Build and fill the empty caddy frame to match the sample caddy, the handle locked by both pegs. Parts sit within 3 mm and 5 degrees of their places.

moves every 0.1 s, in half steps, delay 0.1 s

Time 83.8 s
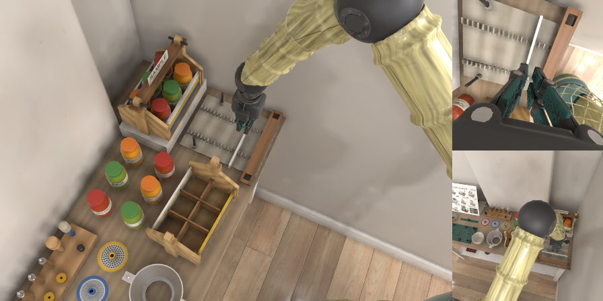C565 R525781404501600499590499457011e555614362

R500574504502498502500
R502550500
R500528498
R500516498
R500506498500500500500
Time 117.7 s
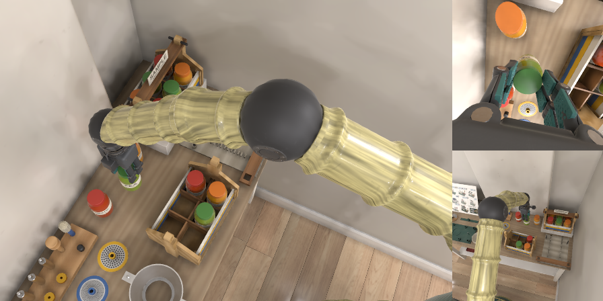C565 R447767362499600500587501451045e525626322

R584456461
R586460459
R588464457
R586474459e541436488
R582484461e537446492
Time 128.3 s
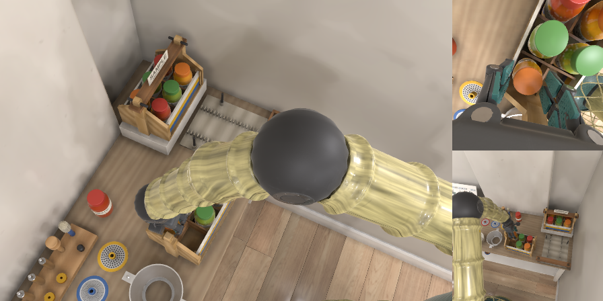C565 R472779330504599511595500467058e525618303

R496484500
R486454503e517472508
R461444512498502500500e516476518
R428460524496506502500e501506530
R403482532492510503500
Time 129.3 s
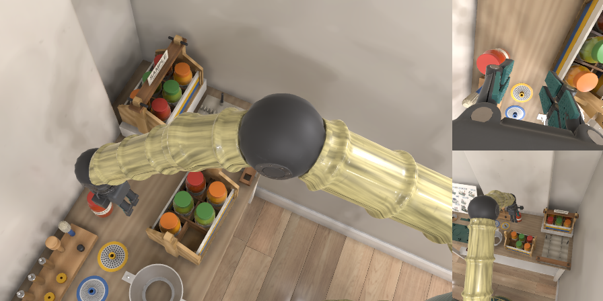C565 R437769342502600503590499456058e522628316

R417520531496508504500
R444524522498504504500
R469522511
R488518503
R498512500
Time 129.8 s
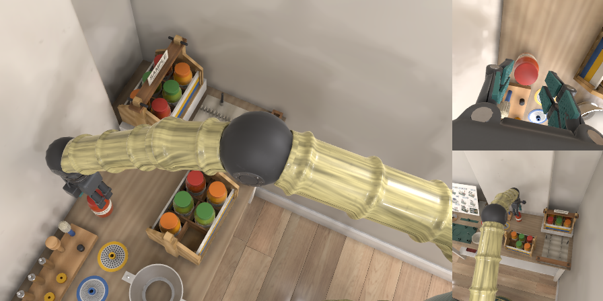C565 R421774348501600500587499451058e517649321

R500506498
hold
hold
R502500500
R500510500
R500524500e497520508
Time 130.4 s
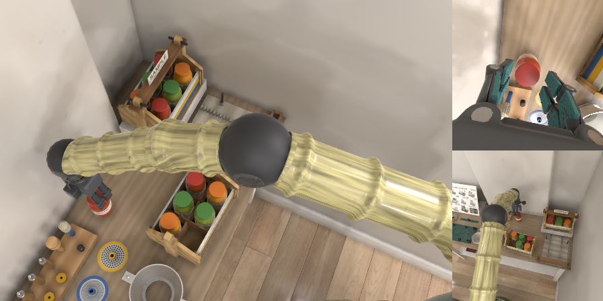C565 R421776348500600500587500452058e516650321

R500530500
R498524500
R500514498
hold
hold
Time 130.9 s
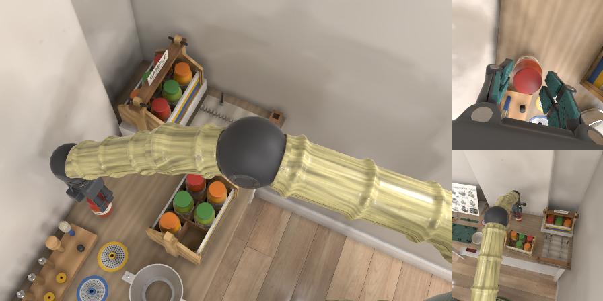C565 R421782348500600500587500452058e515655322

hold
hold
R500498500500500500460
R500498500500500500460
R500500500500500500460
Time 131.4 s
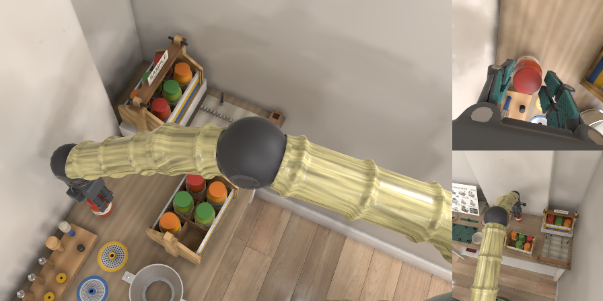C565 R421782348500600500587500452046e515654322

R500502498500500500490
R504484498500500500490
R510454495500500500490
R521424492
R541408484
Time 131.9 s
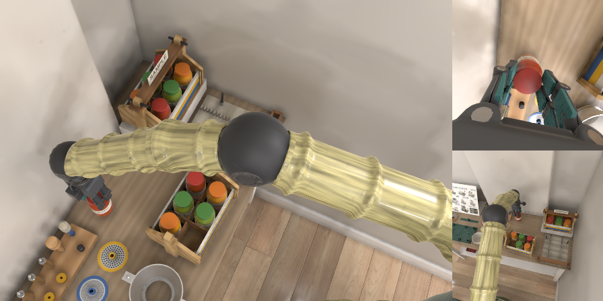C565 R423773347500600500587500452045e517645321

R556408478
R564414475
R570422475e547396489
R572426472
R575428470
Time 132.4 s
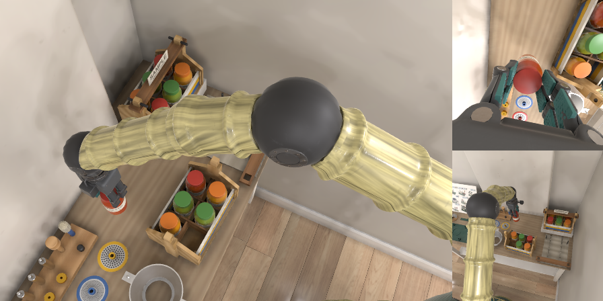C565 R440752340499600500587501452045e529616316

R579432468
R581438467
R585442467
R589450467
R591458464e561430484
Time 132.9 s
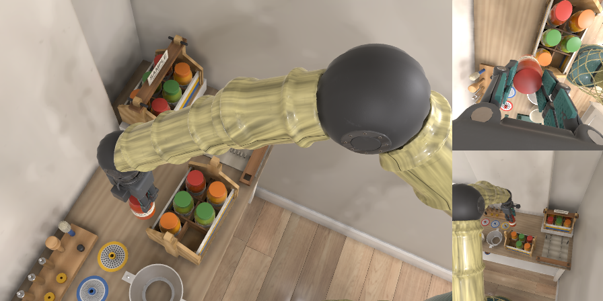C565 R460737332499600500587501452045e541596310

R593474462
R595496464
R583530467
R562564475
R537586486
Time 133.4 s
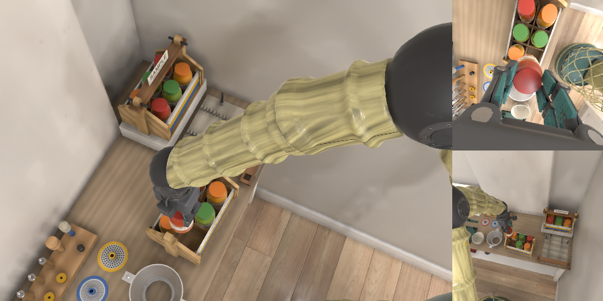C565 R485740323499600500587501452045e552584305

R515594494
R504582498
R502560498e468540517
R502534498e481524514
R502518500e488514505
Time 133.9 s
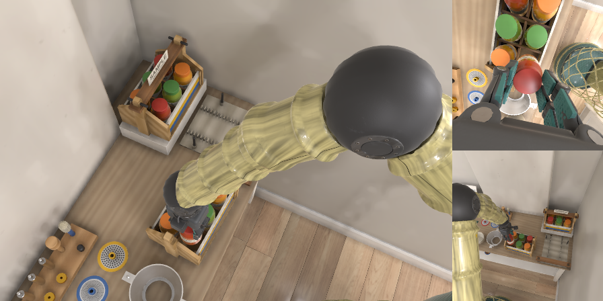C565 R487759322500600500587500452045e543594308

R500508500e494506503
Re498504500
hold
hold
hold
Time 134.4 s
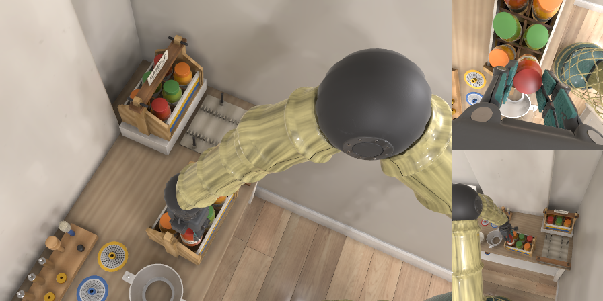C565 R487761322500600500587500452045e541596308

R500508500
R500518500
R502528500
R502534500
R500546498
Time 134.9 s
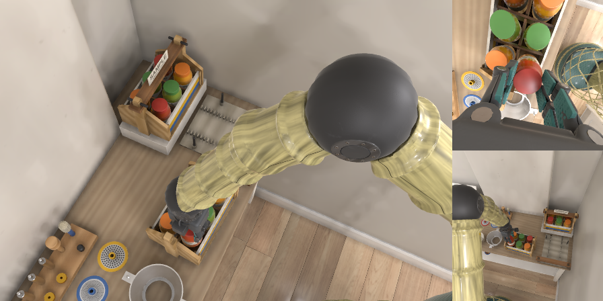C565 R487767322500600500587500451045e538601309

R500554498
R502548500
R500534500
R500520500
R500512500
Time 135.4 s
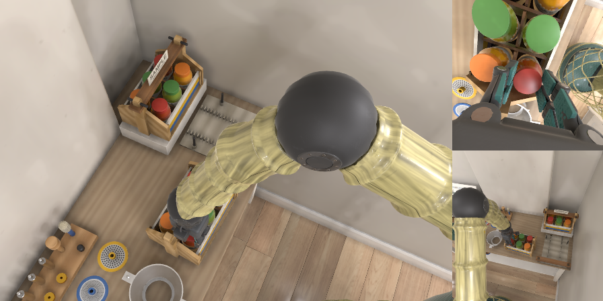C565 R487778322500600500587500451045e531609310

hold
hold
R502502500500500500510
hold
hold
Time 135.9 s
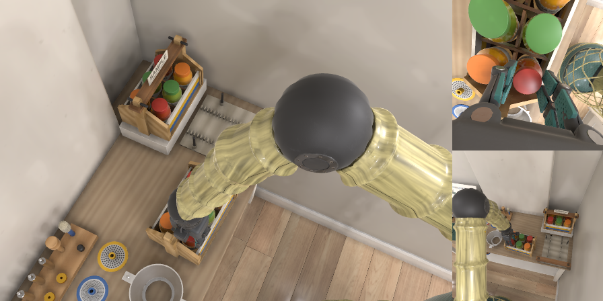C565 R487779322500600500587500451055e531610310

hold
R500494500
R502466502
R507436509
R521422532
R538424554
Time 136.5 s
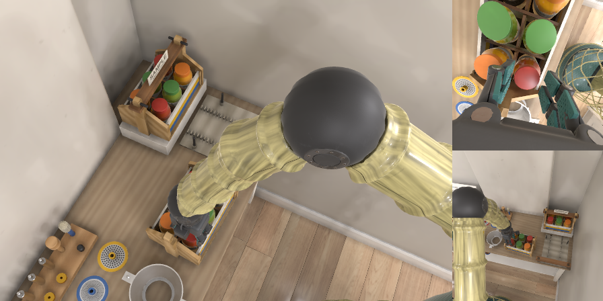C565 R488770324500600500588500452055e538601311

R549436569e564444554
R554446577500498498500
R557456581
R559462582500498500500
R561470584500498500500
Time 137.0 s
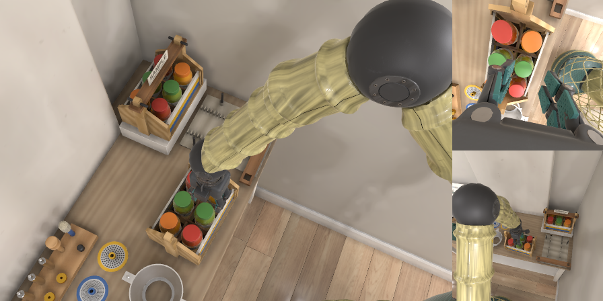C565 R501756342500600500588500452055e551590323

R563478588500498498500
R563486588500498498500
R563494588500498500500e551494565
R563506586502498500500e547504565
R561516586502498498500
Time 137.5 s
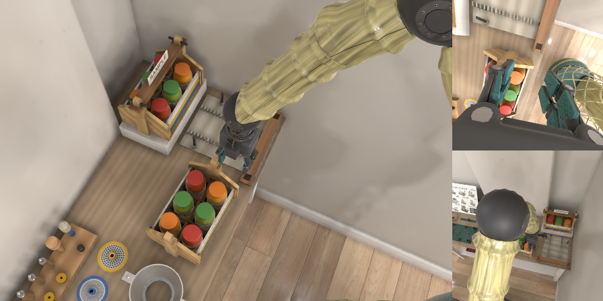C565 R518750365500600499589500454055e567586341

R559530584502498498500
R554542579502498500500
R551560569500498500500
R545572562500498500500
R535588551502498500500
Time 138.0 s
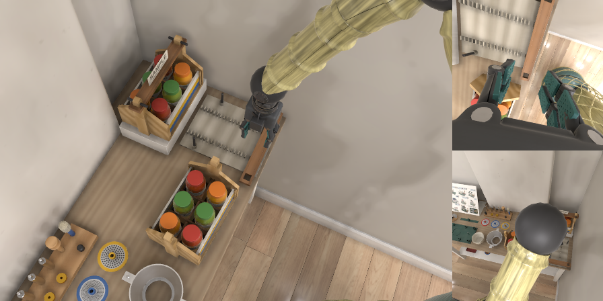C565 R533760387500600499590500456055e575593360

R526596538502498500500
R517598524e473580551
R511594513e470578543
R507576507
R502554502
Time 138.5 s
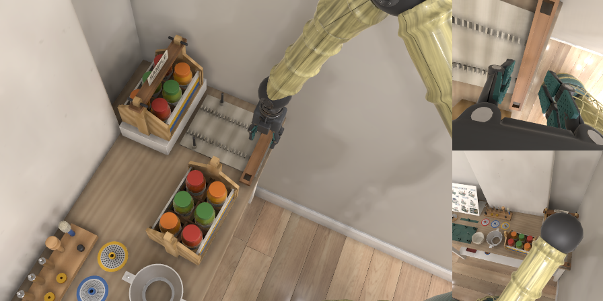C565 R540788397500600499590499457055e568616376

R500532498
R500516498
R500506498
hold
hold
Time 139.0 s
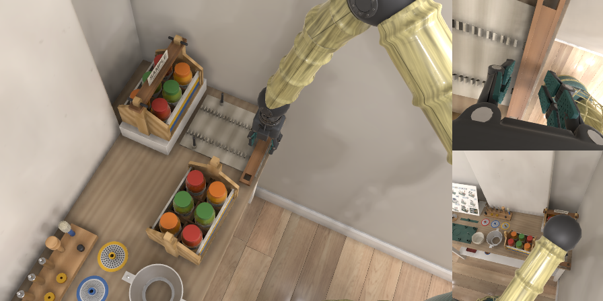C565 R540795398500600500590500457055e566621377

hold
R500514500
R500530498
R498530498
R498518500
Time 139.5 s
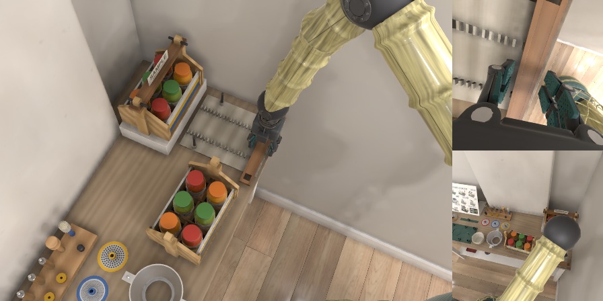C565 R540799398500600500590500457055e564625378

hold
hold
R500500498
hold
hold
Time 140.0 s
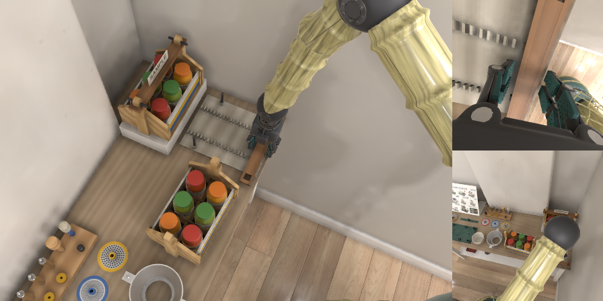C565 R540800398500600500590500457055e564626379

hold
R500498498500500500460
R500498498500500500460
R500500500500500500460
R500500500500500500464
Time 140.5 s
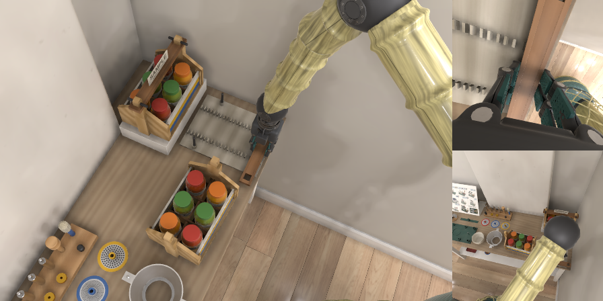C565 R540800398500600500590500457035e564626379

hold
hold
R500482498
R498450498
R493420495
R489402487
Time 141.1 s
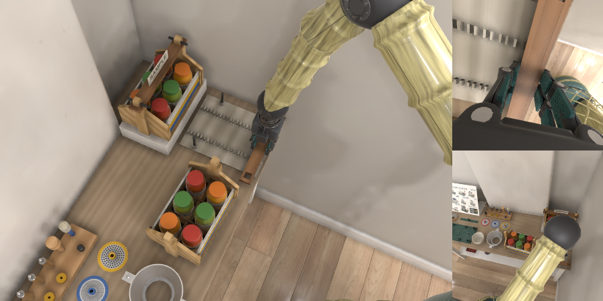C565 R540793398500600500590500457035e567617376

R482396478500502500500e528418457
R471400469e523422449
R462410460500502498500e510432443
R453420451500502498500e498440438
R444428442
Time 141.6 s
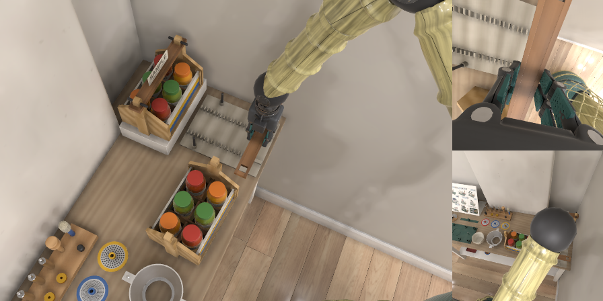C565 R533767389500600500590500456035e571597361

R439438434498502500500
R434450430498504500500
R432460427
R428468425500502500500
R428476423500502500500e466492439
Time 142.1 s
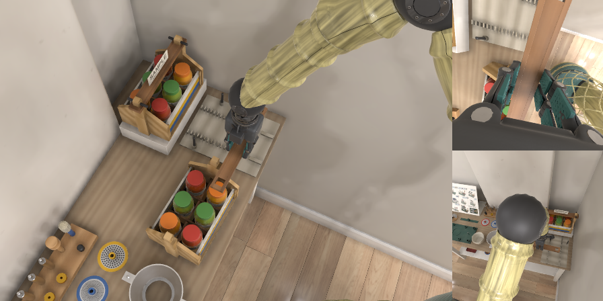C565 R515753371500600500589500454035e564589342

R425486421500502500500e464500445
R427492421e460506446
R428500423498502500500e458510446
R430508425e456516448
R441516438e460520460
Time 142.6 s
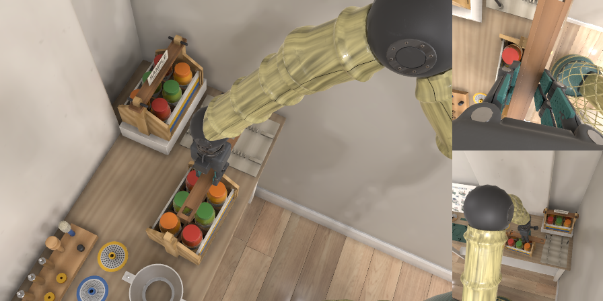C565 R498750352501600500588499452035e555590329

R461520458
R480520480
R493516493
R500510498
hold
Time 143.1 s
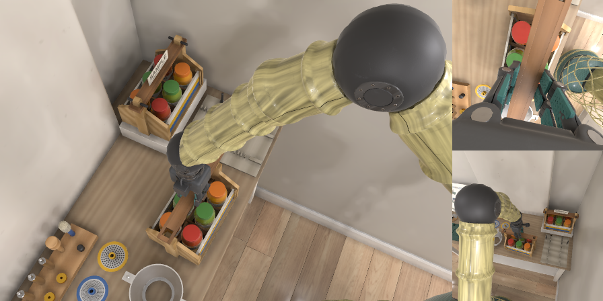C565 R488755342501600499588499452035e547595322

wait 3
R500500500
hold
R502500500
hold
R500500500
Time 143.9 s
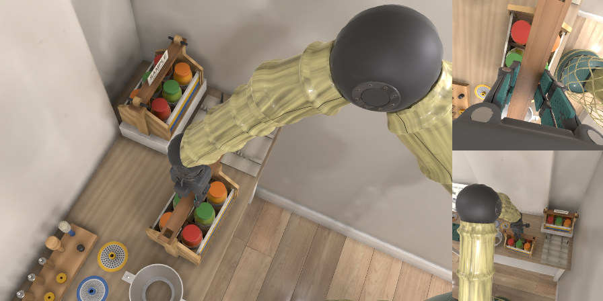C565 R488756342500600499588499452035e546595322

hold
R500500500
R500502500
R500508498500502502500
R498514498
R500522498
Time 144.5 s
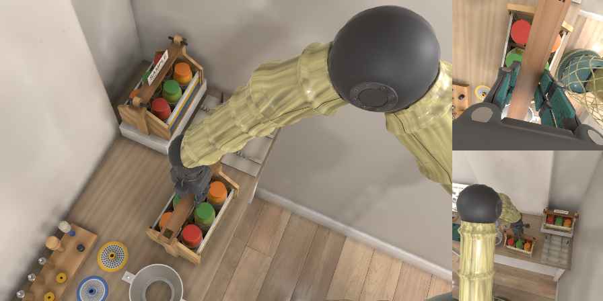C565 R488758342500600499587500451035e545596323

R500528498
R500534500
R500532500
R500522500
R500512500
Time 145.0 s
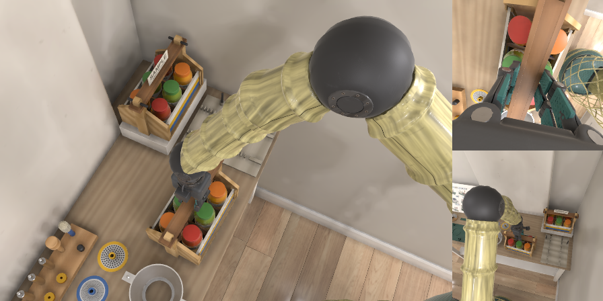C565 R488766342500600499587500451035e542601324

hold
hold
R500502500500500500510
hold
hold
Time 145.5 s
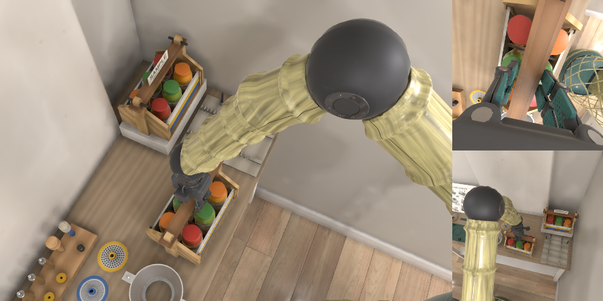C565 R488767342500600499587500451045e541602324

hold
R500482500502498502500
R500450504505496506500
R506428519507492511500
R512422541514488519500
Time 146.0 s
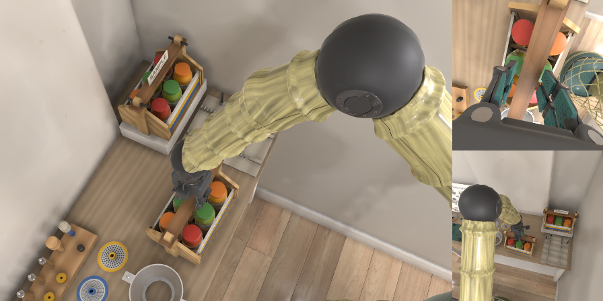C565 R488758344495600503589505454045e546595322

R515436565521484524500
R519456583524482522500
R520478592528482519500
R520492596530482515500
R522502596531482513500
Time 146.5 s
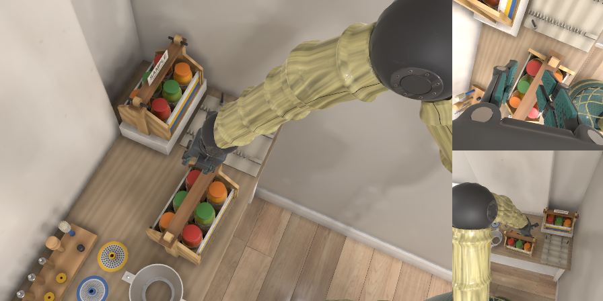C565 R493747363476595520591529471045e554586321

R522510596533482511500
R522516592535484506500e446540461
R521520588535484504500e433554453
R519522586534484502500e424566450
R521524584536484500500e418580450
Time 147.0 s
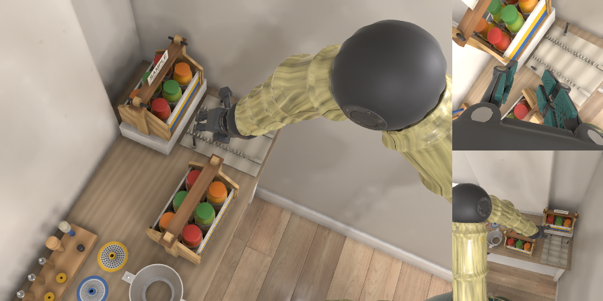C565 R499751391463582543591541500045e542597314

R521528582536484498500e422588462
R518530579536484496500e434588483
R516532577536486494500e446586500
R518532575535486492500e453586513
R518534573537486492500e460584522
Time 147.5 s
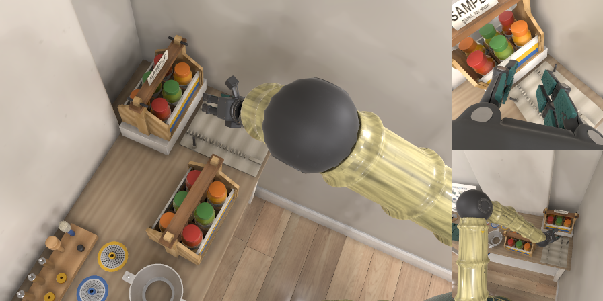C565 R504759413458567561591534526045e527618313

R517536569537486492500e467584532
R517542565535486490500e474582541
R517544565535486490500e479582548
R514548559535488488500e478592539
R513552551533488489500e474604523
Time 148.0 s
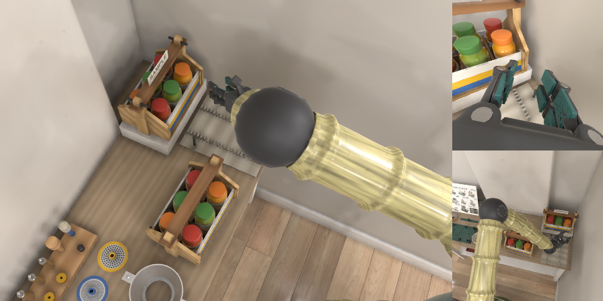C565 R508769431454549574588513546045e520640325

R508548535529490491500e482588524
R506542519521492494500e490566523
R505532508512496497500e493548513
R502522502506498499500e494532503
R500512498e498514502
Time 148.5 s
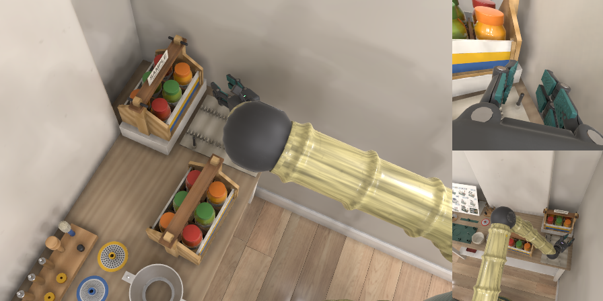C565 R510779437451539578585501553045e518655329

R500506498
hold
hold
hold
R502514500500500500477
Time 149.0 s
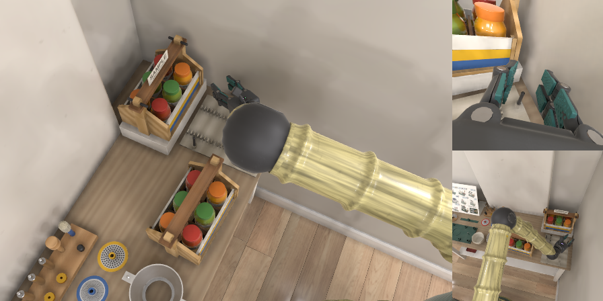C565 R510780437451538578585501553045e518657329

R504528502
R502530504
R500524502
R500516498
R500508496
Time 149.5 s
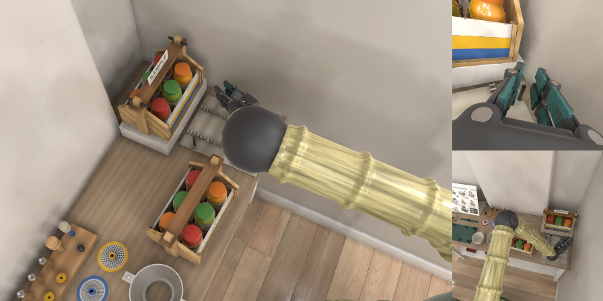C565 R510786438451538578585501553022e517662332

R500504498
hold
hold
hold
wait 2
R500500500500500500478
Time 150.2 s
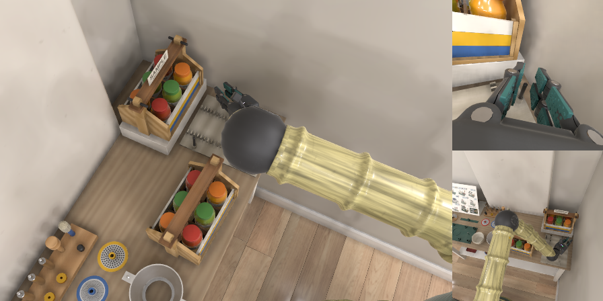C565 R510787437451538578585501553022e517663332

hold
hold
hold
hold
hold
R500486498
